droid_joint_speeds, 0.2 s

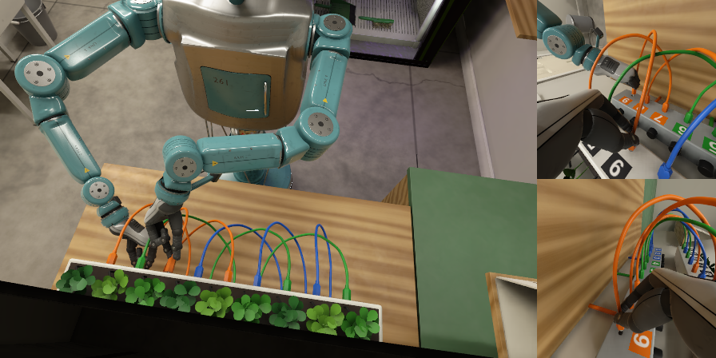R joints 101 37 -123 82 -11 3 44, 657 -157 128, 76 1 -65, -1 100 0, 0, tips 16 38 124, 16 56 126, 6 45 65. L joints 96 1 -76 69 54 -72 -50, 639 -42 291, 76 33 -55, -1 87 50, 0, tips 15 -37 125, 17 -55 127, 6 -45 65. Torso joints 304. Base. Camera 767 159 975, -44 -3 -90, -14 99 3

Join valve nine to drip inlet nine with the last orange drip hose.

[-0.02, -0.04, 0.02, -0.10, 0.01, 0.06, 0.00, 1.00, 0.002, 0.011, -0.004, 0.004, -0.011, -0.004, 0.000, 0.001, -0.008, 0.02, -0.06, 0.02, -0.14, 0.03, 0.03, -0.08, 1.00, 0.000, -0.015, -0.005, 0.005, 0.011, -0.005, 0.000, 0.000, 0.000, 0.000, 0.000, 0.000, 0.00]
